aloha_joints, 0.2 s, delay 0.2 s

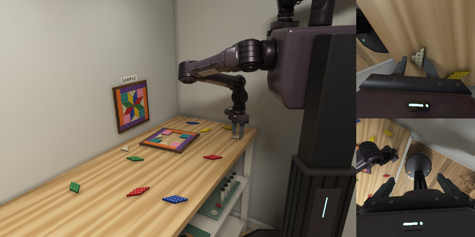R joints 164 11 -108 108 -57 68 -164, 306 27 471, 0 0 -100, 0 -100 0, 110. L joints 66 55 -95 119 -75 -23 93, 342 200 31, 0 0 -100, 85 53 0, 44. Torso joints 764. Base. Camera -807 433 528, 94 8 -33, 7 -100 -4
[1.154, 0.960, -1.650, 2.070, -1.303, -0.410, 1.628, 0.40, 2.869, 0.197, -1.892, 1.890, -0.990, 1.183, -2.858, 1.00, 0.764, 0.000, 0.000, 0.000]

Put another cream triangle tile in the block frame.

[1.133, 0.947, -1.659, 2.028, -1.271, -0.421, 1.592, 0.04, 2.869, 0.197, -1.892, 1.891, -0.990, 1.183, -2.858, 1.00, 0.764, 0.000, 0.000, 0.000]
